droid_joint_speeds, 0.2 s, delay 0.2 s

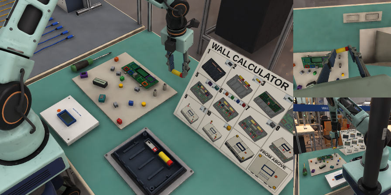R joints -27 50 -38 90 41 46 141, 622 12 98, 15 0 -99, 20 -98 3, 49. Torso joints 425. Base. Camera 14 -519 790, 44 52 -73, 76 -65 0

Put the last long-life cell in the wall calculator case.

[-0.04, -0.46, -0.03, 0.83, 0.08, -0.37, -0.24, 0.72, 0.000, 0.000, 0.000, 0.00]
